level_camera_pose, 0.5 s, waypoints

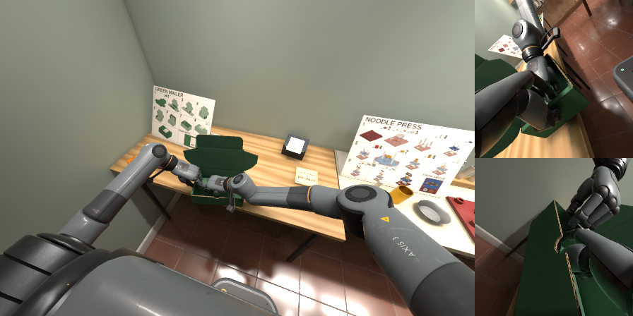R -110 651 392, -16 96 25, -90 -25 37, 0, tips 36 77 94, 30 111 120, 6 40 64, -13 38 60. L -185 588 386, 10 99 8, -99 9 12, 1, tips 18 -37 121, 25 -64 124, 6 -44 68, -13 -41 61. Head 18 47. Camera 1453, 0 73 68, 100 0 0
R473663348484596525410475537000t500500500i500500500m500500500r500500500 L454647347510599508401509512001t500500500i500500500m500500500r500500500 E500500

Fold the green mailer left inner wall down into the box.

R488655345489597523408482535000i500506498 L454647346510599508401509512000t500495499m500500499r500500499
